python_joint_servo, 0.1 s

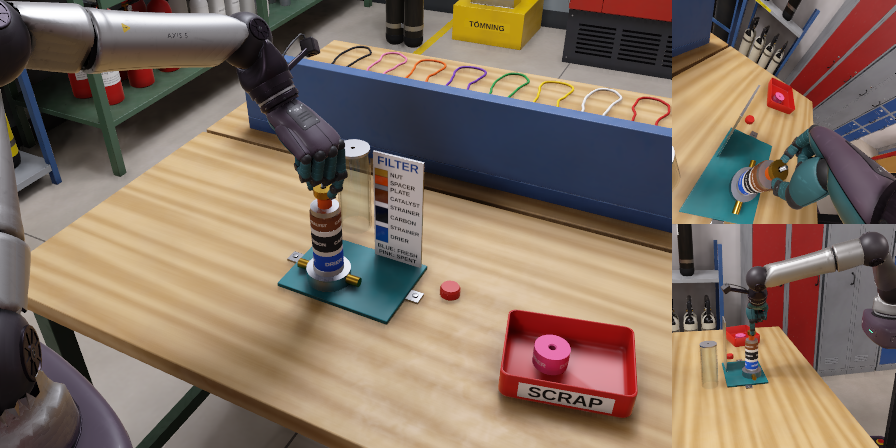R joints -53 61 -58 71 13 72 96, 601 111 185, 1 1 -100, 4 -100 -1, 12, tips 14 29 124, 15 66 125, 7 45 63, -10 43 56, -22 42 51. Torso joints 711. Base. Camera -23 -532 762, 58 57 -59, 68 -73 -5
arm.servo_j([-0.922, 1.072, -1.012, 1.245, 0.223, 1.263, 1.668])
arm.gripper.move(0.012)
arm.move_thumb(0.014, 0.029, 0.124)
arm.move_index(0.015, 0.066, 0.125)
arm.move_middle(0.007, 0.045, 0.063)
arm.move_ring(-0.010, 0.043, 0.056)
arm.move_little(-0.022, 0.042, 0.051)
torso.move(0.711)
base.move(0.000, 0.000, 0.000)

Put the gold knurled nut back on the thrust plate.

arm.servo_j([-0.793, 1.179, -1.018, 0.991, 0.338, 1.634, 1.999])
arm.gripper.move(0.000)
arm.move_thumb(0.017, 0.048, 0.118)
arm.move_index(0.018, 0.049, 0.119)
arm.move_ring(-0.010, 0.044, 0.055)
arm.move_little(-0.021, 0.042, 0.051)
